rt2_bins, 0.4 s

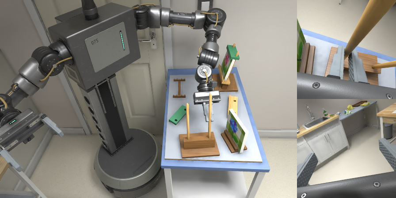R 486 -472 461, 98 12 -14, 11 -99 -6, 110. L 610 123 165, 60 -58 -55, -69 -72 0, 10. Camera 954 -468 894, -59 46 -66, 69 71 -11

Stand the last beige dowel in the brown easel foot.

0 128 128 128 128 128 128 0 131 125 108 128 128 128 255
